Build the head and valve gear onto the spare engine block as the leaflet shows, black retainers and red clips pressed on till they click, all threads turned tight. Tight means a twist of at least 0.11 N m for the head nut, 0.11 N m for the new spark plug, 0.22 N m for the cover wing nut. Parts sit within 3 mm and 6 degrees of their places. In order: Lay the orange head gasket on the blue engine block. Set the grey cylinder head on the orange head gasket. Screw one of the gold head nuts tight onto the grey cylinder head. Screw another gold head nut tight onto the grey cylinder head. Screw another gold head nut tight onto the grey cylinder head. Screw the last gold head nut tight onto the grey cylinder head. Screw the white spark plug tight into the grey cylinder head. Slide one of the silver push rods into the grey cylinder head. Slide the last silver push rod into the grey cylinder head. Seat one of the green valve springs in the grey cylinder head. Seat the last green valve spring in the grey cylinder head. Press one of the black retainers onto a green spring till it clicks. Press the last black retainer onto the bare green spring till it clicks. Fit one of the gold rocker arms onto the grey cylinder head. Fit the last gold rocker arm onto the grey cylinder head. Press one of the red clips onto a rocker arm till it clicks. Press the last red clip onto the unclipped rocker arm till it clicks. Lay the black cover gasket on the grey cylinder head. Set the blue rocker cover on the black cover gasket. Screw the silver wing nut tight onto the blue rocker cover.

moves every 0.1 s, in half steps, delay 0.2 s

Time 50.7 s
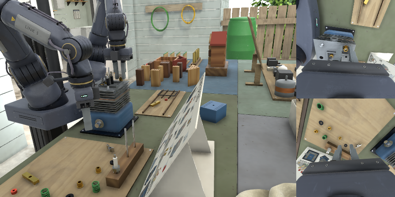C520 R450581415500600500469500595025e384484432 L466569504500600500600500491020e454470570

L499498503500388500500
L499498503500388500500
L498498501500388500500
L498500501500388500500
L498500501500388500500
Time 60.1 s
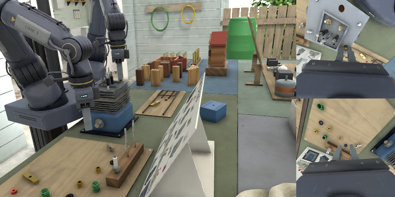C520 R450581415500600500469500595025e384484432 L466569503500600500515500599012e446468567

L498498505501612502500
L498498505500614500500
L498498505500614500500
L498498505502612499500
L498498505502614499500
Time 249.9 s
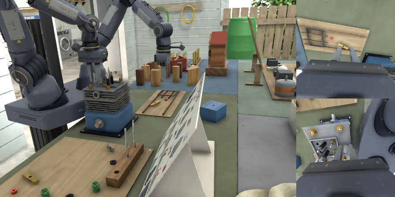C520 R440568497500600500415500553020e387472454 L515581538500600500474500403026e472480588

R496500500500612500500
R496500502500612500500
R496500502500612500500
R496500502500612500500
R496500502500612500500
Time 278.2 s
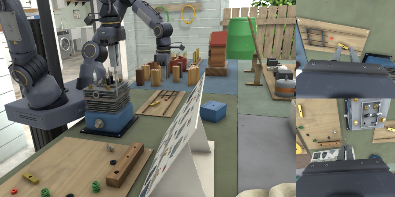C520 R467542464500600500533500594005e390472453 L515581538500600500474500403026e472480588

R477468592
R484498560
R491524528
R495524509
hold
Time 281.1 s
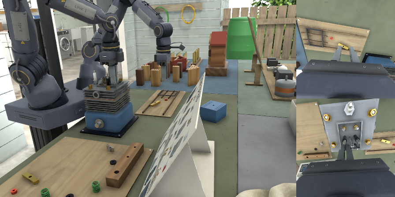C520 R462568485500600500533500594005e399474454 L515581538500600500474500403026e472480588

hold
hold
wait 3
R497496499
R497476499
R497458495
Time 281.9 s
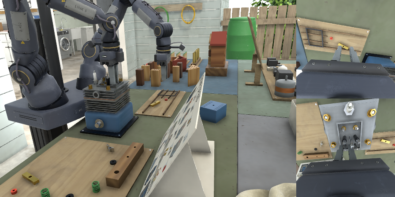C520 R462568485500600500533500594016e399474454 L515581538500600500474500403026e472480588

R496458467500496500500
R493476433500492500500
R493500404500490500500
R493520395500490500503
R492532393500490500500
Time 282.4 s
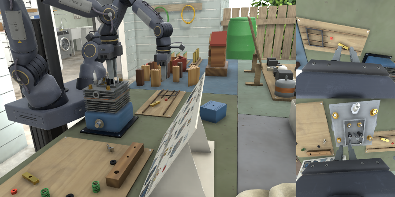C520 R462560476500600500530500596016e392473452 L515581538500600500474500403026e472480588

R492534398500490500506
R491538396500490500500
R493542395497490499503
R492542398497490499500
R493542400500490500503
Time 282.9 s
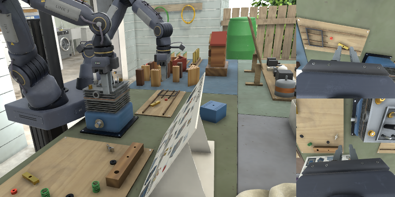C520 R460569448500600501521499598025e391476445 L515581538500600500474500403026e472480588

R493544400500490500500
R493546400497490499504
R494546401497490499500
R493548400500490500500
R494548401500490500500e514546449
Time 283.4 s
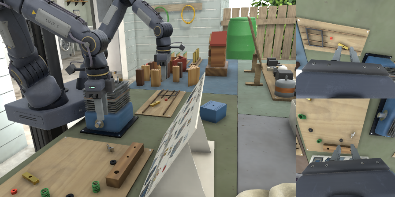C520 R459581421500600500511500599032e395483436 L515581538500600500474500403026e472480588

R494550401499490498500
R494552406499490498500
R495552412497492499500
R495548427497492499500
R498538453
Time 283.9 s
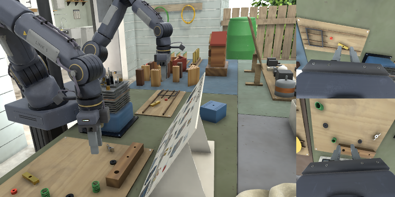C520 R458595395500600501502499600032e399496423 L515581538500600500474500403026e471480588

R498524477500496500500
R499512494
R498504501
R499502503
hold
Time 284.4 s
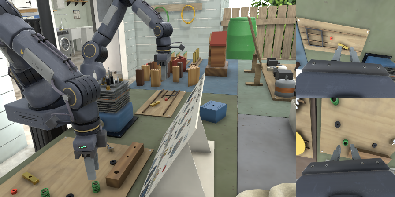C520 R458603386500600501498499600032e401502419 L515581538500600500474500403026e471480588

hold
hold
R499518503
R498536501
R498544501
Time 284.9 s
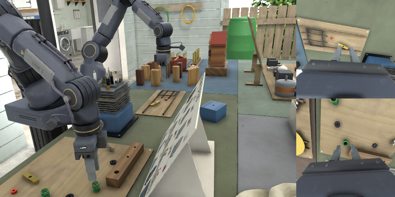C520 R458604386500600500498500600032e401502419 L515581538500600500474500403026e472480588

R498536501
R499524503
R498510501
R498502501
hold
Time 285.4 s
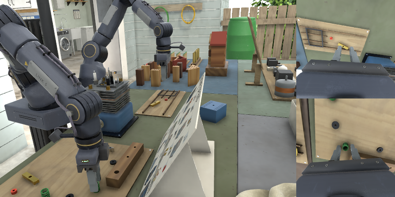C520 R458613386500600501498499600032e404506417 L515581538500600500474500403026e472480588

R499498503499500498468
hold
hold
hold
hold
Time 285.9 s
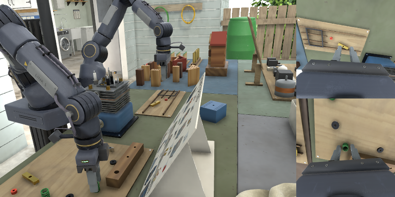C520 R458613386501600500499500600031e403506417 L515581538500600500474500403026e472480588

hold
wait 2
R497478503498502501500
R493458514500506500500
R483442539500514500500
R472440568500522500500
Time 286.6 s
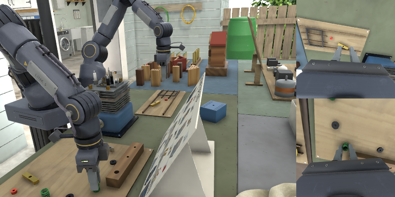C520 R458610387500600500499500600020e402503418 L515581538500600500474500403026e472480588

R469440585500526500500
R470442591501528502500
R472444592501528502500
R474444596503528501500
R477444597502528499500
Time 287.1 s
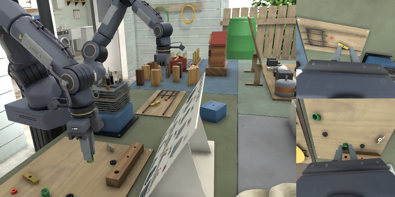C520 R451595405500600499520501598020e394486432 L515581538500600500474500403026e472480588

R480446595500528500500
R484446598501528502500
R486446599503528501500
R489446600503528501500
R492446601500528500500
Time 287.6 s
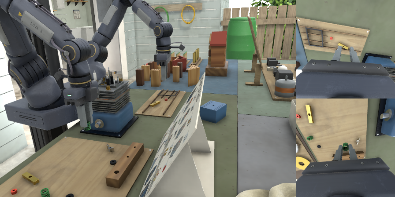C520 R446581430500600499544501590020e384475446 L515581538500600500474500403026e472480588

R497450598500528500500
R500450599502528499500
R502450600503528501500
R502450600501528502500
R508450602500528500500
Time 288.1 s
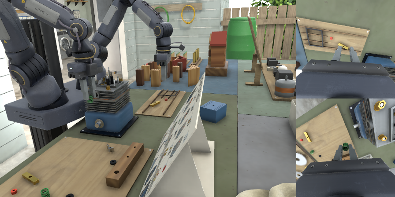C520 R444568456500600499565500576020e376471455 L515581538500600500474500403026e472480588

R510452603502528499500
R516456601502528499500
R518456602500528500500
R521462598500528500500
R522472591502526499500e556502503
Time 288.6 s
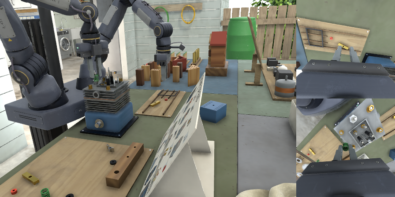C520 R447556482500600499582500557020e379470457 L515581538500600500474500403026e472480588

R515498561502516499500
R506524528502508499500
R501524506
R498510501
R497500499500500500500
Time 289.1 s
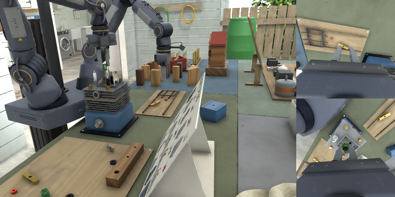C520 R451555498500600500590500543020e389470458 L516581538500600500474500403026e472480588

hold
hold
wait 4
R498512501
R497526499
R497536499
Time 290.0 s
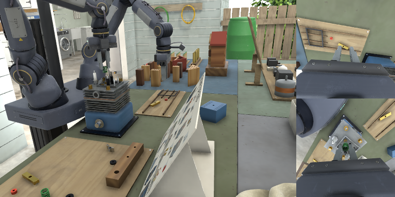C520 R451556498500600500590500543020e390470458 L515581538500600500474500403026e472480588

R497536499
R498530501
R497526499
R497520499
R498516501
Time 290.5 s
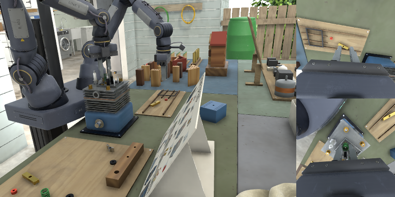C520 R451565498500600500590500543020e394471458 L515581538500600500474500403026e472480588

R498510501
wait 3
R498498501500500500510
R498498501500500500505
hold
hold
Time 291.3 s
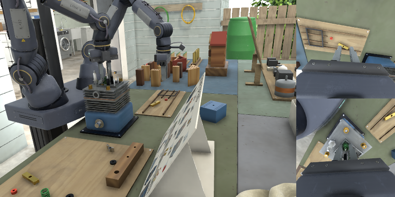C520 R451567498500600500590500543020e395471458 L515581538500600500474500403026e472480588

hold
hold
R496486500
R495464498500502500500
R485448483500508500500
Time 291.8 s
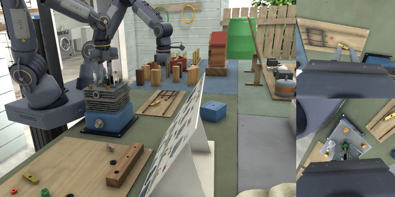C520 R451567498500600500590500543025e395471458 L515581538500600500474500403026e472480588

R470442454500514500500
R455458426500516500500
R447484410500518500500
R448506403500518500500
R452518401500518500500
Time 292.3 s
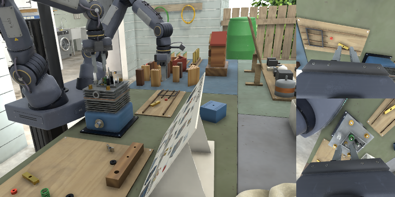C520 R445556487500600500594500534025e375470457 L515581538500600500474500403026e472480588

R456524401498518501503
R460530399498518501500
R463534400498518501500
R465536400500518500500
R469538400498518501500
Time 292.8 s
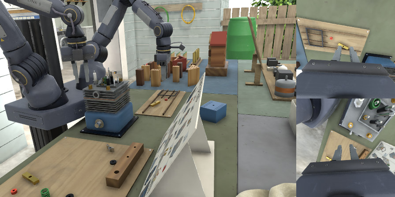C520 R434562461500600500598500518028e362470461 L515581538500600500474500403026e472480588

R473540398498520501500
R475544399498520501500
R478544400497518499500
R482546400497518499504
R485546401498518501500
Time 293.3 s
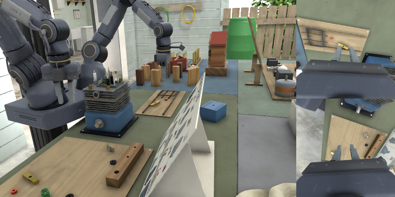C520 R427572434500600501600500501028e368470458 L515581538500600500474500403026e472480588

R489548399500518500500
R491550399499518498500
R493552400497518499500
R496552401498520501500
R502552404498518501500
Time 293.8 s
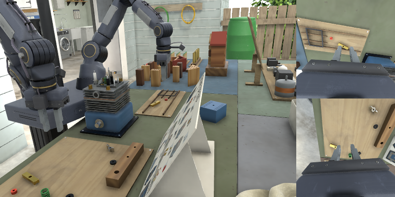C520 R424585408500600501599500485032e381475444 L515581538500600500474500403026e472480588

R505556405497518499500
R506552418499516498500
R507544439499514498500
R506532464
R504518485498504501500
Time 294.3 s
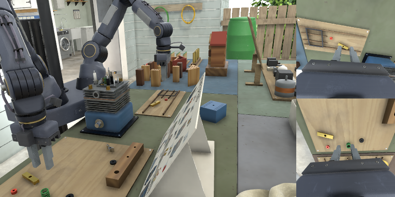C520 R424599385500600501595500470032e391487429 L515581538500600500474500403026e472480588

R502506499
R501502502
R499502503
hold
hold
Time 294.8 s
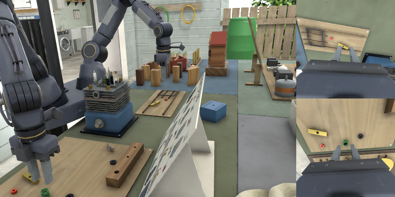C520 R425603381499600500594501467032e393490427 L515581538500600500474500403026e472480588

hold
R498516501
R498536501
R498544501e505526478
R498538501e504522480
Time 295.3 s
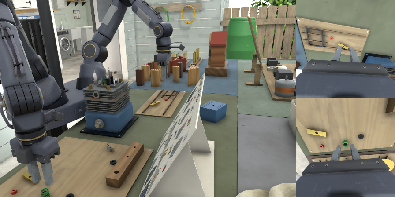C520 R425607381500600500594500467032e394491426 L515581538500600500474500403026e472480588

R498522501
R499508503
R499502503
hold
hold
